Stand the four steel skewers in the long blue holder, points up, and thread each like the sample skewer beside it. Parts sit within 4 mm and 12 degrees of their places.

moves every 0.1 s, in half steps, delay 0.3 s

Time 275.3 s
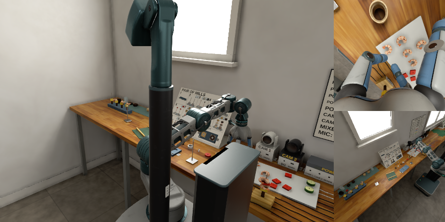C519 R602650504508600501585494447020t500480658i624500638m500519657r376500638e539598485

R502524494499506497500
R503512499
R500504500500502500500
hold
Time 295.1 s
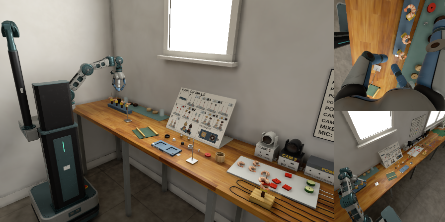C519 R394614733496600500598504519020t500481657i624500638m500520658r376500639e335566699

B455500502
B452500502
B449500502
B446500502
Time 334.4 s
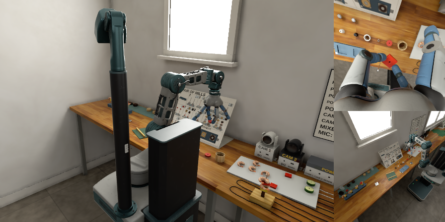C519 R566614550500600500526500403028t500476657i612500648m500523657r383500645e505552512

B557500501
B560500501
B563500501
B565500500
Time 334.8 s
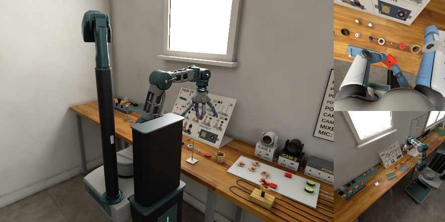C519 R549614567500600500526500403028t500476657i612500648m500523657r383500645e489552528

B567500500
B569500500
B571500501
B572500501
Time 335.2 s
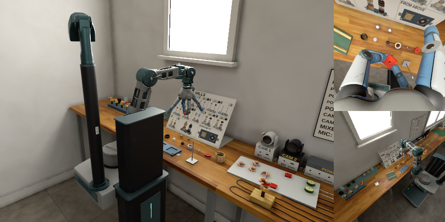C519 R529614587500600500526500404028t500476657i612500648m500523657r383500645e468552548

B573500500
B574500500
B575500500
B575500501
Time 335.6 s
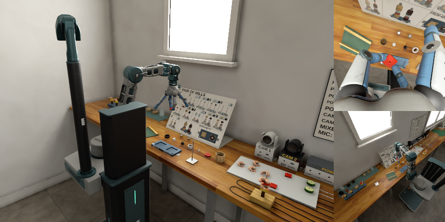C519 R504614611500600500526500404028t500476657i612500648m500523657r383500645e446552570

B575500501
B576500501
B576500500
B575500500
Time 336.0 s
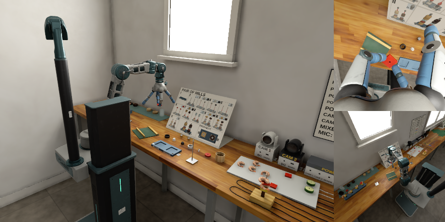C519 R483614632500600500527500404028t500476657i612500648m500523657r383500645e422552593

B573500500
B572500500
B572500501
B571500501
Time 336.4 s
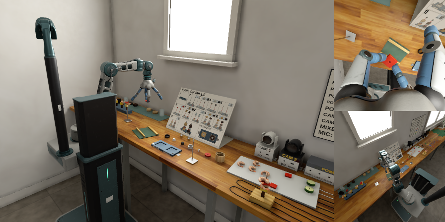C519 R459614654500600500527500404028t500476657i612500648m500523657r383500645e399552616

B568500501
B566500500
B564500500
B562500500
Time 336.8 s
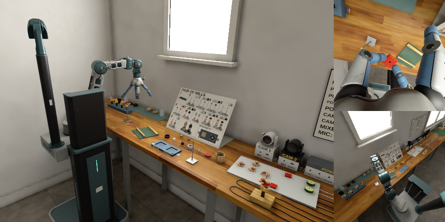C519 R434614679500600500527500404028t500476657i612500648m500523657r383500645e376552637

B559500500
B556500500
B553500500
B550500501
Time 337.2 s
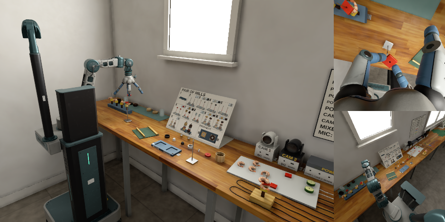C519 R415614697500600500527500404028t500476657i612500648m500523657r383500645e357552656

Rm500498500 B547500501
B544500500
B540500500
Rt500502499m500497499 B536500500
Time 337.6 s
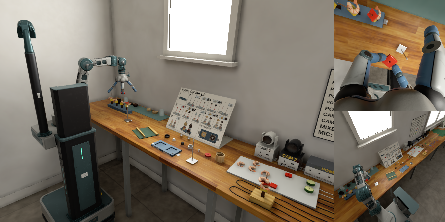C519 R400614712500600500527500404028t500476657i612500648m500523657r383500645e341552671

Rm500496499 B532500500
B528500500
B524500500
B520500500
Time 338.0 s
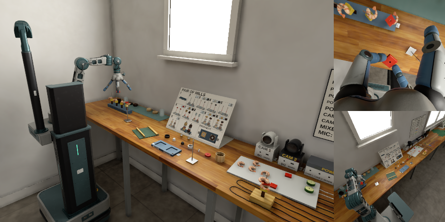C519 R390614722500600500527500404028t500477656i612500648m500523657r383500645e329552682

Rt500503499 B515500500
Rm500496498 B511500500
B507500500
hold
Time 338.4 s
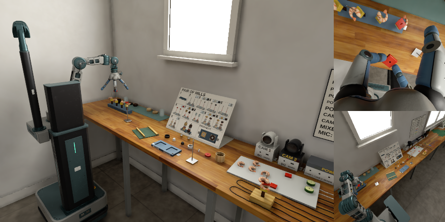C519 R383614728500600500527500404027t500477656i612500648m500523658r383500645e323552689

hold
hold
R502510520500502500500
R504520541500504500500
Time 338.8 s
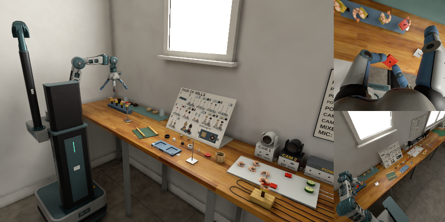C519 R382614729500600500527500404027t500477656i612500648m500523657r383500645e322552690

R507534565500506500500
R509542578500508500500
R510544581503510499500
R510540574503510499500
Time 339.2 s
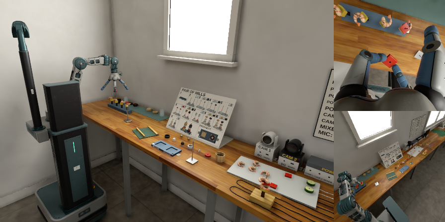C519 R383618736500600500524500403027t500477656i612500648m500523657r383500645e325554695

R509530559
R507524546501504498500
R504518533501504498500
R502510520
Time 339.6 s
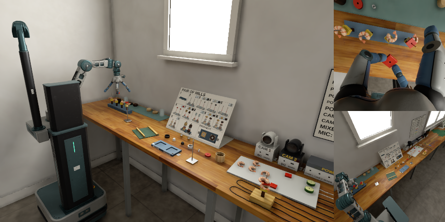C519 R385627753500600500518500402027t500477656i612500648m500523657r383500645e331560704

R501504509502502501500
hold
R500500500t500502500
hold
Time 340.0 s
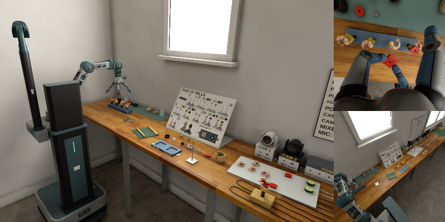C519 R386629757500600500516500401027t500477656i612500648m500523657r383500645e332562708

hold
hold
R515506507
R527512513
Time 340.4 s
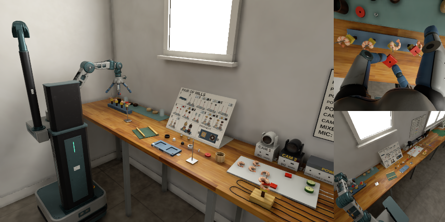C519 R386629757500600500516500401027t500477657i612500648m500523657r383500645e333562708

R526520510
R513520504
R504520501
R502522501
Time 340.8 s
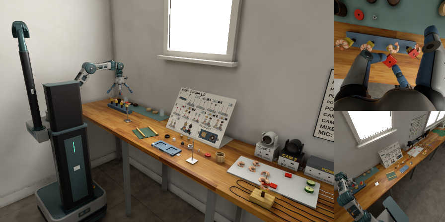C519 R390632758499600500516500401027t500477657i612500648m500523657r383500645e336565710

R500534500
R498546499
R498548499
R500542500
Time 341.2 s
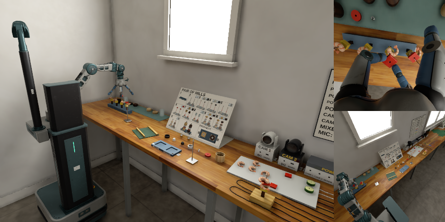C519 R390638759500600500516500401027t500477657i612500648m500523657r383500645e337566710

R500530500
R500520500
R500510500
hold
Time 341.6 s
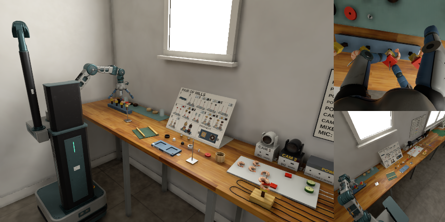C519 R390646759499600500516500401027t500477657i612500648m500523657r383500645e337567711

hold
hold
Rt500502499
Rt500501500m500499500
Rt500499500m500501500
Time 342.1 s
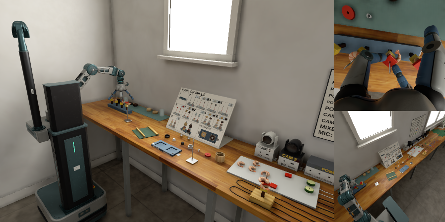C519 R390647759500600500516500401029t500476657i612500648m500524657r383500645e337567711

Rt500497500m500503500
Rt500495500m500505500
Rt500493500i506500496m500507500r496500497
Rt500495500i509500493m500505500r495500495
Rt500498500i509500493r494500495
R500496500i507500494r496500496
R499478497500498500500r497500497
R495458494500496500500
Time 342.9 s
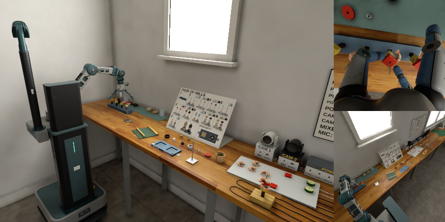C519 R390647759500600500516500401042t500469657i618500643m500530657r380500642e337567711

R485438483500484500500i502500499
R474428471500472500500
R469428459500466500500
R471434453498464499500
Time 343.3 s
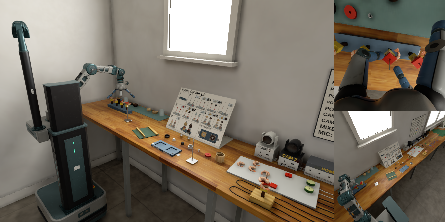C519 R389639757500600500521500402042t500470657i623500639m500530657r377500639e335565709

R478442449497464501500e474468456
R485448447499462502500
R493456441499462502500
R500462439499462502500
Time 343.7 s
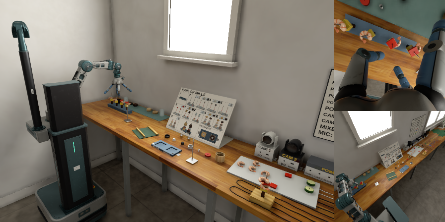C519 R383625748500600500545500411042t500470657i624500638m500530657r376500639e328557701

R510470436498464499500
R517476432498464499500
R525482428499464502500
R532488426499464502500
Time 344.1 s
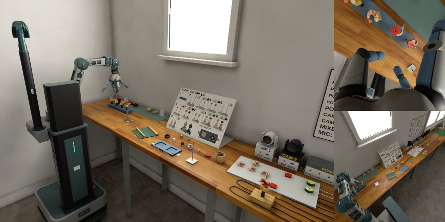C519 R382618737500600501565500424042t500470657i624500638m500530657r376500639e325553692

R539496422500464500500
R540498425498464499500
R539500428498466499500
R536500438500470500500
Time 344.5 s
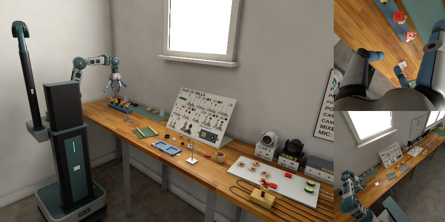C519 R388615722500600501583500444042t500470657i624500638m500530657r376500639e326551684

R529500448500476500500
R521500460500482500500e515500478
R514500475498488499500
R510500482498492499500
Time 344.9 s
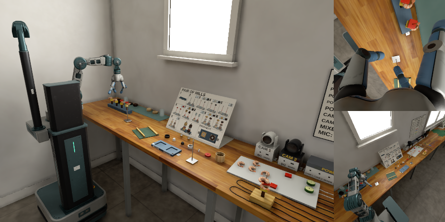C519 R396615708500600501594500465042t500470657i624500638m500530657r376500639e330551679

hold
R501500496
hold
hold
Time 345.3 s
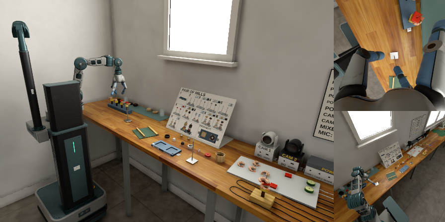C519 R399615703500600500597500474042t500470657i624500638m500530657r376500639e331551677

hold
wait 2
R499500502
hold
hold
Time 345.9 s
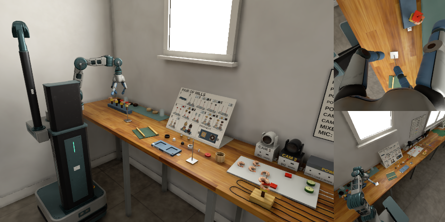C519 R399615703500600500596500474042t500470657i624500638m500530657r376500639e331551677

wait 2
B496500500
B492500500
R501500498 B487500500
B482500500
B478500500
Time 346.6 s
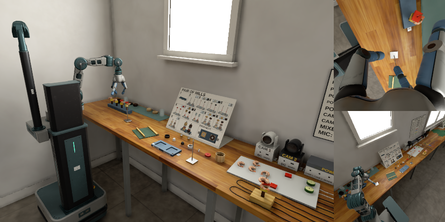C519 R400615702500600500596500474042t500470657i624500638m500530657r376500639e332551676

B474500500
B470500500
B465500500
B461500500
